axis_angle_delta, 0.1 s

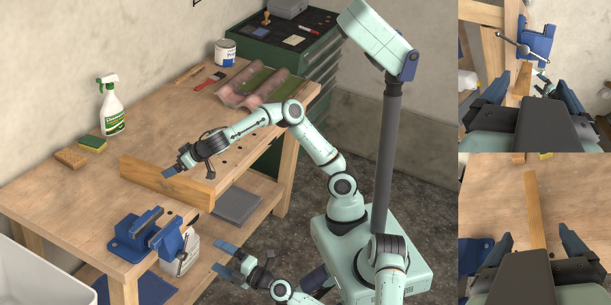R 526 -288 135, 55 -45 -71, -63 -77 0, 94. L 451 95 81, 68 -73 0, 0 0 100, 94. Camera 748 1140 1268, -23 -77 -59, -97 23 7

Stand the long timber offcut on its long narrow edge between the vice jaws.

right position: 0.1 -0.2 -0.5; rotation: 0.06 0.12 -0.99 0.2
left position: 0.0 0.0 0.0
